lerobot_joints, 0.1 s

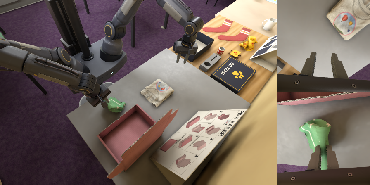R joints 29 28 45 119 -36 48 39, 382 -135 123, 0 23 -97, 0 -97 -23, 11. L joints 4 27 -7 79 -18 71 -55, 508 343 212, 0 0 -100, -77 -64 0, 31. Torso joints 505. Base. Camera 792 -285 832, -39 39 -83, 68 73 2
{"right_j1.pos": 28.5, "right_j2.pos": 27.9, "right_j3.pos": 44.5, "right_j4.pos": 118.8, "right_j5.pos": -36.2, "right_j6.pos": 48.1, "right_j7.pos": 39.0, "right_grip.pos": 10, "left_j1.pos": 4.4, "left_j2.pos": 26.7, "left_j3.pos": -6.7, "left_j4.pos": 79.3, "left_j5.pos": -17.9, "left_j6.pos": 71.3, "left_j7.pos": -55.2, "left_grip.pos": 29, "t1.pos": 505.4, "forward.pos": 0.0, "left.pos": 0.0, "turn_left.pos": 0.0}

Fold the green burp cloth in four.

{"right_j1.pos": 29.0, "right_j2.pos": 25.8, "right_j3.pos": 47.8, "right_j4.pos": 116.7, "right_j5.pos": -30.9, "right_j6.pos": 51.2, "right_j7.pos": 36.9, "right_grip.pos": 6, "left_j1.pos": 4.4, "left_j2.pos": 26.7, "left_j3.pos": -6.7, "left_j4.pos": 79.3, "left_j5.pos": -17.9, "left_j6.pos": 71.3, "left_j7.pos": -55.2, "left_grip.pos": 29, "t1.pos": 505.4, "forward.pos": 0.1, "left.pos": 0.0, "turn_left.pos": 0.0}
